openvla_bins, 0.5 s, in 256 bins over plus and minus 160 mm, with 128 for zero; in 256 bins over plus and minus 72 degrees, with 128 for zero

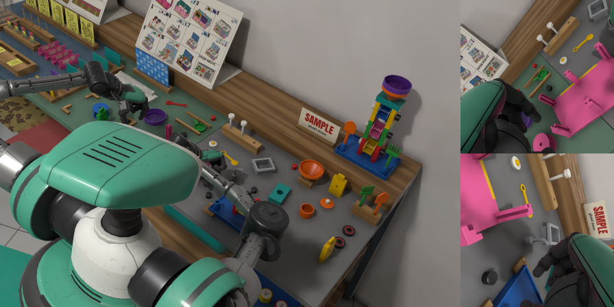R -49 82 1385, 33 81 47, 43 -58 70, 19, tips 15 23 125, 15 70 125, 6 44 74, -10 40 66, -21 39 59. L -282 -99 1349, -17 64 75, -75 41 -52, 21, tips 15 -22 124, 15 -72 125, 6 -43 74, -10 -40 66, -22 -39 59. Base. Camera 1079, 10 -73 -67

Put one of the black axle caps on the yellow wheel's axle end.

121 130 136 127 129 126 50 128 128 128 128 128 128 128 128 128 128 128 128 128 128 128 92 123 141 135 125 136 55 128 128 128 128 128 128 128 128 128 128 128 128 128 128 128 128 128 128
